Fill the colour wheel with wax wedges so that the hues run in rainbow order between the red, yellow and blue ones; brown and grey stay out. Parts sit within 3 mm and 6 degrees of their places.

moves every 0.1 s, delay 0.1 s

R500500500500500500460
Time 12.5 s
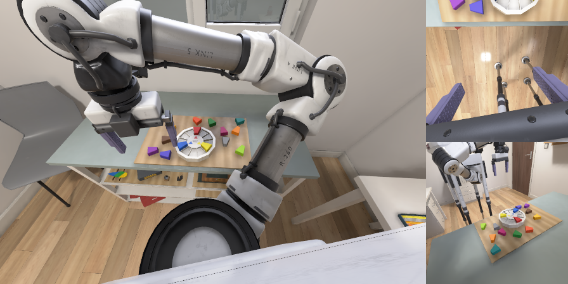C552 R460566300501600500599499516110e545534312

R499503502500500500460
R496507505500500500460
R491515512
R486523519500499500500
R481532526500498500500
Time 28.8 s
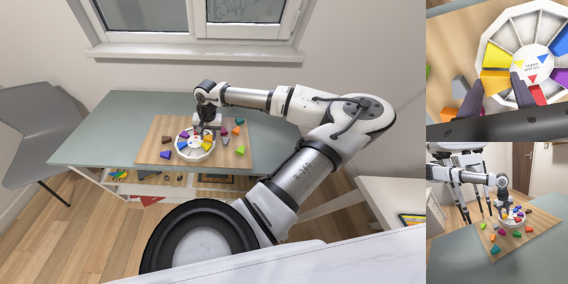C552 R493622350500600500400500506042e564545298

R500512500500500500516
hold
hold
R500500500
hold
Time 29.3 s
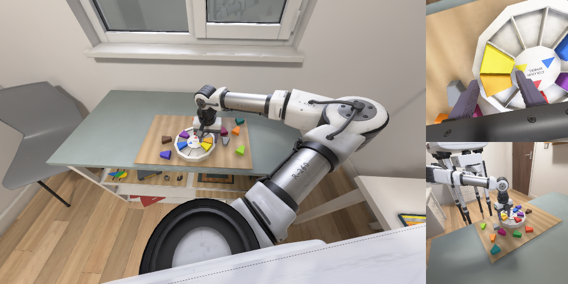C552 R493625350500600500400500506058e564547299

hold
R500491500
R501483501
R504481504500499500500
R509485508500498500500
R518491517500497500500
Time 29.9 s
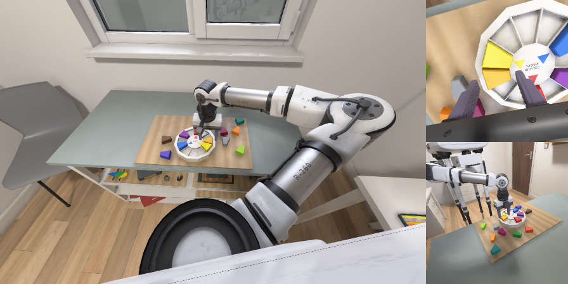C552 R494619351500600500400500505058e565544297

R527496525500495500500
R535500532500493500500
R539501536500493500500
R541500538500493500500
R541500538501492499500
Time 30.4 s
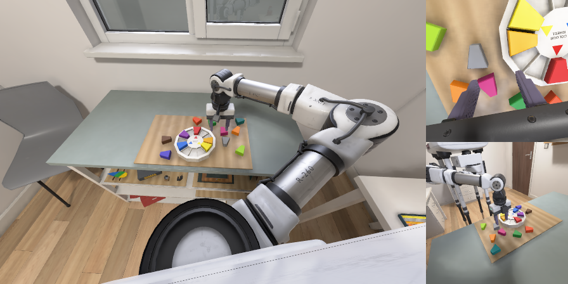C552 R510618366500600499400500495058e566548297

R541500538501492499500
R540500537501492499500
R537502534500493500500
R532504530500494500500
R523508522
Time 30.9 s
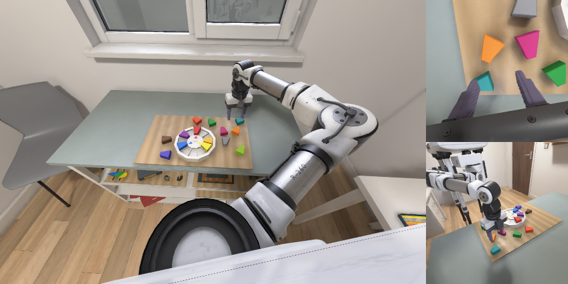C552 R530618384499600499402499482058e564553302

R513512514501498499500
R506513506
R502511502501499500500
R500507500
hold
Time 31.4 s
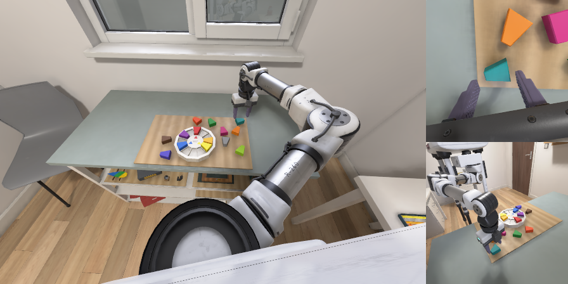C552 R535623389500600500402500479058e563557304

hold
R500500500
R500501500
R500508499500501500500
R500515498
R500516498500501500500
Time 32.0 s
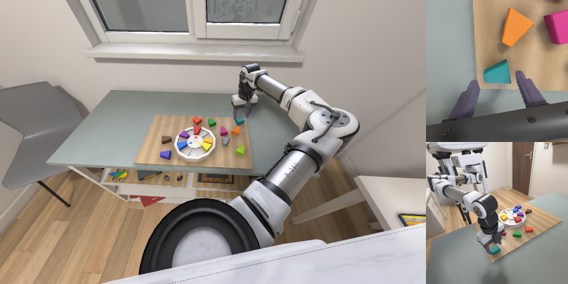C552 R535625389500600500402500479058e564557304

R500511499500501500479
R500506500
hold
hold
hold
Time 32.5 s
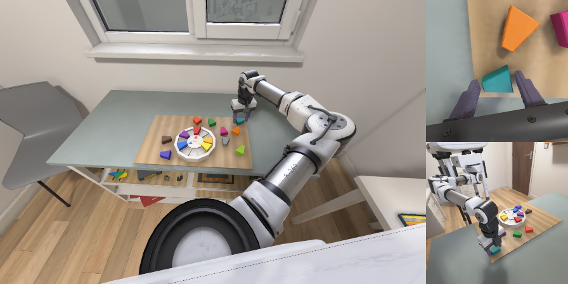C552 R535630389500600500402500481043e564560304

hold
hold
R500500500500500500494
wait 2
R500491500
R500482499500499500500
R495473496500498500500
R488472491500496500500
